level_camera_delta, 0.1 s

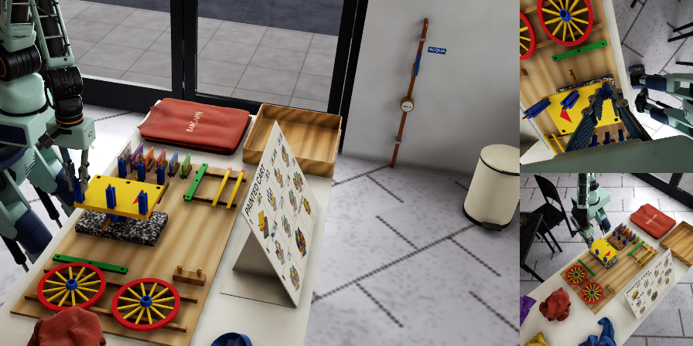R -397 897 1204, 0 100 -1, -98 0 20, 17. Base. Camera 1070, 4 57 82, 100 -7 0

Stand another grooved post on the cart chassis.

R500513501500500500483 B500500500
